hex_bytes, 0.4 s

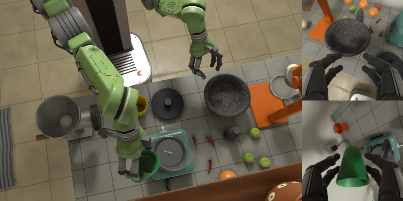R -37 769 28, 12 86 -49, 28 45 85, 60, tips 18 -38 147, 18 38 146, -18 39 146, -18 -39 147. L 226 954 398, 33 79 -52, -84 0 -54, 50, tips 18 33 147, 18 -33 147, -18 -33 147, -18 33 146. Camera 2043, 0 96 27, 100 0 0

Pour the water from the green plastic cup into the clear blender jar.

7D081D7D486E8577DD8758008008008008008008007F07FD80080D8008008008008008008009A7800800800800800800800800800800800800
